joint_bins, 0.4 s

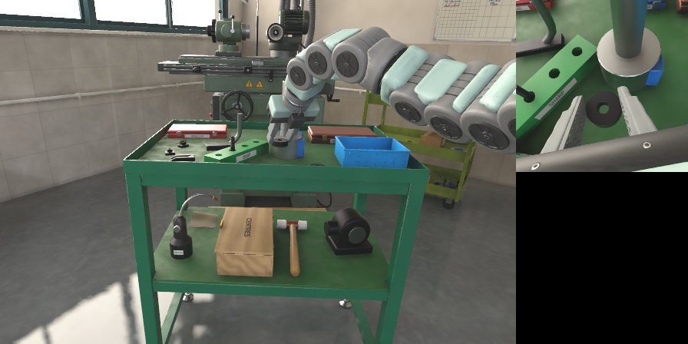R joints -65 10 27 19 28 -26 -149, 713 391 80, 61 25 -75, 38 -92 0, 42. Torso joints 285. Base. Camera -176 358 316, 93 9 -35, 11 -99 2

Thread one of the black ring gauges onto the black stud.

103 138 121 120 102 128 122 75 128 128 128 128
